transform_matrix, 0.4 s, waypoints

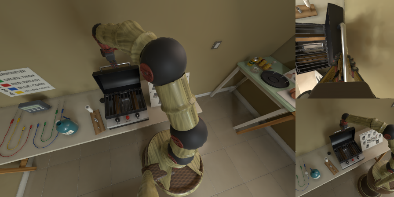R 707 218 445, 36 -2 -93, 93 -6 36, 15. Base. Camera 49 174 942, 50 -17 -85, -31 -95 0
matrix: 0.060 0.930 0.363 0.707 0.998 -0.057 -0.019 0.218 0.004 0.364 -0.931 0.445; gripper: 0.015
base: 0.000 0.000 0.000

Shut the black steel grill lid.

matrix: 0.059 0.944 0.325 0.601 0.998 -0.057 -0.016 0.224 0.003 0.326 -0.945 0.439; gripper: 0.000
